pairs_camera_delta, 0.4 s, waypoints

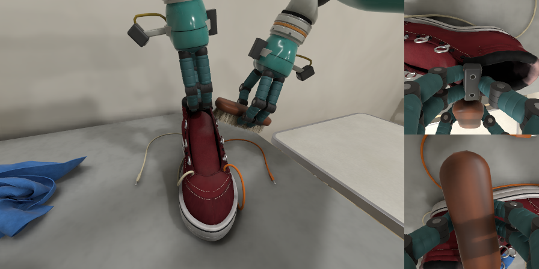R 86 -42 369, -38 82 43, 13 51 -85, 27, tips 0 -21 144, 12 22 146, -12 25 147. L -7 -66 329, 12 78 62, -15 -60 78, 12, tips 0 15 144, 12 -14 146, -12 -13 145. Base. Head -12 30. Camera 1061, 0 -86 -50

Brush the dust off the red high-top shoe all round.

R: position x=-3 y=-3 z=+6 rotation rx=-0.2 ry=-0.5 rz=-0.2 grip=-15 thumb thumb_x=+0 thumb_y=+30 thumb_z=-15 index index_x=+0 index_y=-27 index_z=-12 middle middle_x=+0 middle_y=-27 middle_z=-10 | L: position x=+2 y=+1 z=+0 rotation rx=+0.3 ry=-0.6 rz=+0.1 grip=-12 thumb thumb_x=+0 thumb_y=-32 thumb_z=-19 index index_x=+0 index_y=+23 index_z=-9 middle middle_x=+0 middle_y=+24 middle_z=-13
